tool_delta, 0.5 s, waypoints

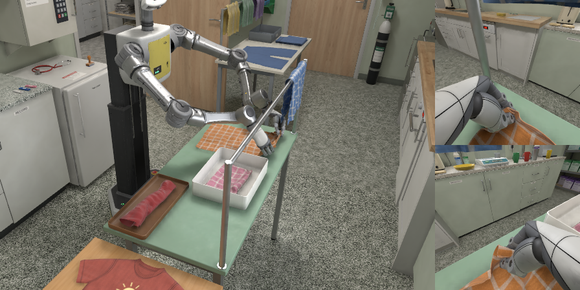R 309 993 1628, 46 83 33, 30 20 -93, 0, tips 17 44 134, 25 56 136, 6 54 135, -12 55 132. L 380 992 1794, 8 83 -55, -88 -20 -43, 0, tips 17 -44 134, 26 -56 136, 7 -52 135, -12 -55 132. Base. Camera 1847, 2 51 86, 100 -4 0

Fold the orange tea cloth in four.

R504512496500500500552t495473500i499529500m500531500r500530499 L505492499500500500553t495527500i499470499m500468500r500469499 B500500500
